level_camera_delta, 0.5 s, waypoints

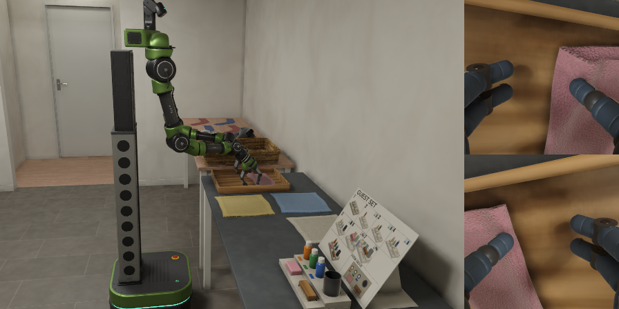R 135 792 2164, 17 98 3, -98 17 -8, 50, tips 0 -34 145, 12 33 146, -12 33 146. L 100 790 2359, 17 98 3, 95 -17 26, 49, tips 0 34 145, 12 -32 147, -12 -33 146. Base. Camera 1632, 1 28 96, 100 -3 0

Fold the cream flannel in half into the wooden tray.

R448339490497500520501t500500500i500500500m500500500 L448339491496500520501t500500500i500500500m500500500 B500500500
